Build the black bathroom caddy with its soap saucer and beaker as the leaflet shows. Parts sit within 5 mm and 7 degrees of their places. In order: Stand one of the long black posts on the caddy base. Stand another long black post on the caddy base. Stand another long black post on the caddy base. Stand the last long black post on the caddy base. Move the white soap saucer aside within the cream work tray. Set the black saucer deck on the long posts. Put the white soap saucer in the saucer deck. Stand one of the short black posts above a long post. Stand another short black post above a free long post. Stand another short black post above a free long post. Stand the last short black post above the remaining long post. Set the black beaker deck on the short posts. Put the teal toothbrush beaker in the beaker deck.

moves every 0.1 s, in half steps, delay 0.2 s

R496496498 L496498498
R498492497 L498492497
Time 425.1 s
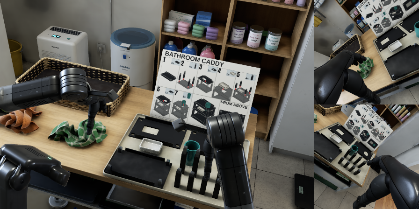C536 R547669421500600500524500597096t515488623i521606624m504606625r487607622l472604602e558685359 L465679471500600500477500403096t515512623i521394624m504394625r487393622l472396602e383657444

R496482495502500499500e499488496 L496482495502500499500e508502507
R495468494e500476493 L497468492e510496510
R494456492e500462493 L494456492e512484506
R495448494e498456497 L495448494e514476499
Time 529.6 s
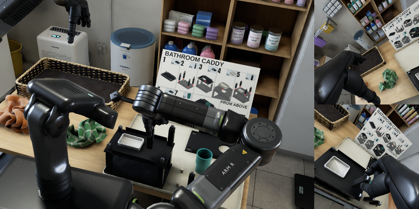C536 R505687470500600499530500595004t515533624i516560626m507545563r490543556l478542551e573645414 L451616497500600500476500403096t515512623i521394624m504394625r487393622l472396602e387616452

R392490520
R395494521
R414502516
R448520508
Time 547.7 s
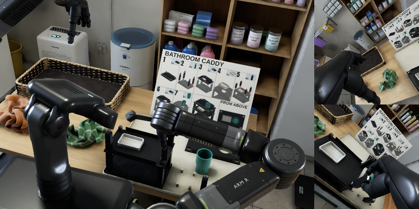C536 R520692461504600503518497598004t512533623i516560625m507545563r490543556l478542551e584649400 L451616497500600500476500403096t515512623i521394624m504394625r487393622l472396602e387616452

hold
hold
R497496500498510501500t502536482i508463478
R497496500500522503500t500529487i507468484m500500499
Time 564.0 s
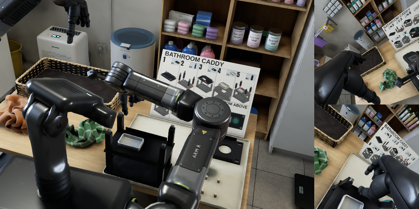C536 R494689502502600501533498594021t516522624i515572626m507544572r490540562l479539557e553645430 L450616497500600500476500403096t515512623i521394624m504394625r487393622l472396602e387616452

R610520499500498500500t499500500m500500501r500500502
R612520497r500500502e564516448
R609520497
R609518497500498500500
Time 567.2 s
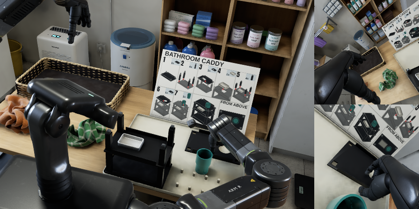C536 R571734501501600500530500595021t515522624i515572626m507543574r490540566l479539560e584670403 L451616497500600500476500403096t515512623i521394624m504394625r487393622l472396602e386616452

R497524500t500505500i500494500
R497514500t501500500i500497499
Rt501505499i501493498m500500499l500500499
Rt500502500i500499500m499500500l501500500
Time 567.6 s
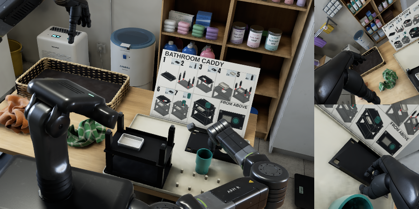C536 R570740502499600500530501595011t515528624i515564626m507543574r490540566l479539560e583673404 L451616497500600500476500403096t515512623i521394624m504394625r487393622l472396602e386616452

Ri500501500
Rm500500501
Rt500504500i501496500
Rt500505500i500497501
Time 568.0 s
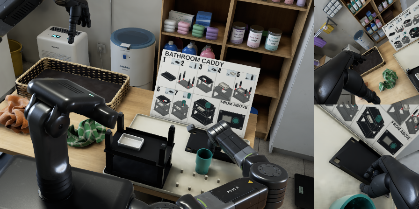C536 R570741502499600500530500595008t515530624i516562625m506543574r490540566l479539560e583673404 L451616497500600500476500403096t515512623i521394624m504394625r487393622l472396602e386616452

Rt500505500i500497500
Rt500505500i500495500
Rt500504500i501495500
Rt500504500i501495500
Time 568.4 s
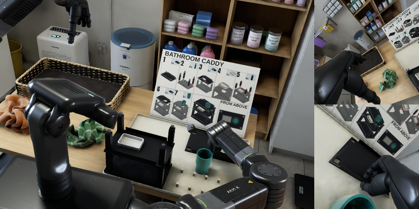C536 R570740502499600500530500595001t515535624i516559625m506543574r490540566l479539560e583673404 L451616497500600500476500403096t515512623i521394624m504394625r487393622l472396602e386616452

Rt500505500i501495500
Rt500501500
Rt500509497i501490496m500500498r500500499l500501499
Rt502519492i503481491m500500497r500500497l500500498
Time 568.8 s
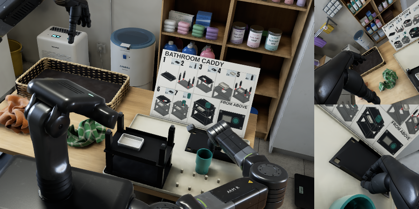C536 R570740502499600500530500595000t515539625i517554626m506543575r490540566l479539560e583673404 L451616497500600500476500403096t515512623i521394624m504394625r487393622l472396602e386616452

Rt503525488i505476487m500500497l500500497
Rm500500497r500500497l501500497
Rt502525489i504476488m500500497r500500497
Rm500500497r500500497l501501498
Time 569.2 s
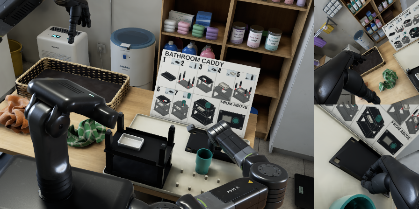C536 R571741502499600500530500595000t515540624i517552625m506543571r490540563l479539556e583673404 L451616497500600500476500403096t515512623i521394624m504394625r487393622l472396602e386616452

Rt503525489m500500497r500500497l500500498
hold
Rt503524489m500500497r500501497l500500498
R498496497
R495496491m500500497l500501498
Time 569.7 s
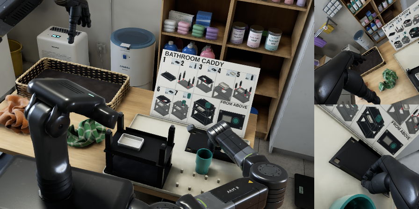C536 R571741502499600500530500595000t515541624i517552625m506544567r490540559l479539554e583673404 L451616497500600500476500403096t515512623i521394624m504394625r487393622l472396602e386616452

R493494485
R493494480i505475487m500501498r500501499l500501499
R493494480
R495496486
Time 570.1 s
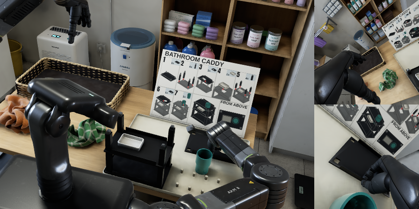C536 R570740500499600500530500595000t515541624i517553625m507544564r490541557l479540552e584672402 L451616497500600500476500403096t515512623i521394624m504394625r487393622l472396602e386616452

Rr499501499l500501499
hold
hold
R499494498t501513496i502487495
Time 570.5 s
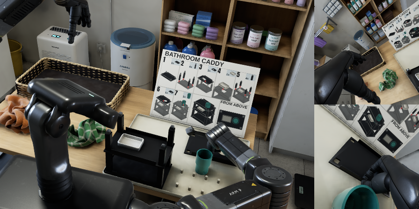C536 R569740498499600500530500595000t515541624i517552625m507545563r490542556l478542551e584672401 L451616497500600500476500403096t515512623i521394624m504394625r487393622l472396602e386616452

Rt500501500i500500501l500499500
R499492498t500499500i500501500r501500500
R499492498t500499499i500501499
R499492498t500499499i500502499
R497490500t500498499i499506500
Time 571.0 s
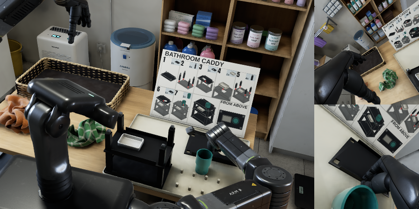C536 R569740498499600500530500595000t515538625i516553626m507545563r490542556l478541551e585672401 L451616497500600500476500403096t515512623i521394624m504394625r487393622l472396602e386616452

R497478500t500495500i499509499m500499504r500498503l500500503
R498464501t501495500i499511498m500498507r499498506l501499503
R503454520t500497500i499506498m500499508l501499506e492478519
R507456542500500497500i500502500r500500503l501500504
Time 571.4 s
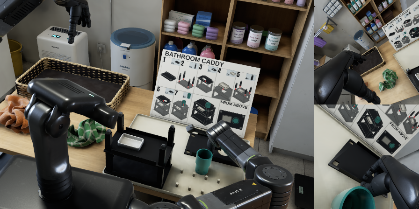C536 R569736498499600500530500595003t515533624i516559625m507543567r490540559l478540553e585671401 L451616497500600500476500403096t515512623i521394624m504394625r487393622l472396602e386616452

R508470562i500499501m500501504r500500502l500500502
R511490567m500500502r500500502l500500502
R508510549m500500502r500500502
R505520526r500500502l500500502
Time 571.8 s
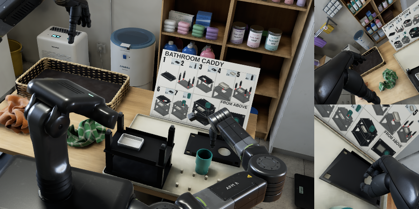C536 R572730510500600500530500595005t515532624i516561625m507543573r490540563l478540557e579669410 L451616497500600500476500403096t515512623i521394624m504394625r487393622l472396602e386616452

R500514507r500500502
Rr500500502
Rl501499501
hold
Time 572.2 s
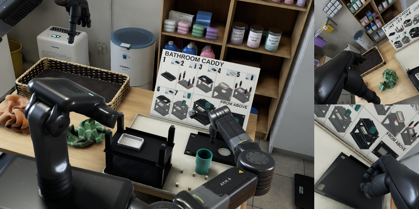C536 R572733513500600500530500595005t515532624i516561625m507543574r490540565l478540559e576671413 L451616497500600500476500403096t515512623i521394624m504394625r487393622l472396602e386616452

hold
Rt500498501i499504500m499501501
Rt500483503i499522501m499504511r500500504l500500501
Rt500458499i498546494m498527535r498509529l500500515
Rt500443487i503556485m497564538r496544547l497520540
